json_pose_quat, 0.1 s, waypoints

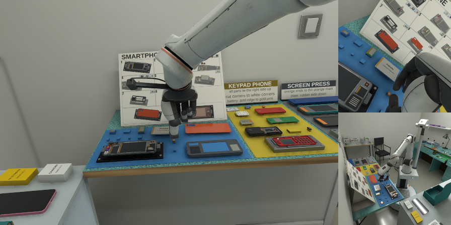R 503 -322 41, -1 0 -100, 50 -87 -1, 2, tips 25 49 154, 26 82 156, 9 62 105, -14 57 93, -30 56 84. Camera 199 216 378, 47 -79 -39, -87 -48 -6
{"arm": {"position": [0.503, -0.322, 0.041], "rotation": [0.003, -0.966, -0.257, 0.004], "gripper": 0.002, "thumb": [0.025, 0.049, 0.154], "index": [0.026, 0.082, 0.156], "middle": [0.009, 0.062, 0.105], "ring": [-0.014, 0.057, 0.093], "little": [-0.030, 0.056, 0.084]}}

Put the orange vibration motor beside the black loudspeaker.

{"arm": {"position": [0.501, -0.337, 0.037], "rotation": [0.000, -0.967, -0.256, 0.003], "thumb": [0.025, 0.050, 0.154], "index": [0.026, 0.084, 0.157], "middle": [0.008, 0.062, 0.105], "ring": [-0.014, 0.057, 0.094], "little": [-0.030, 0.056, 0.085]}}
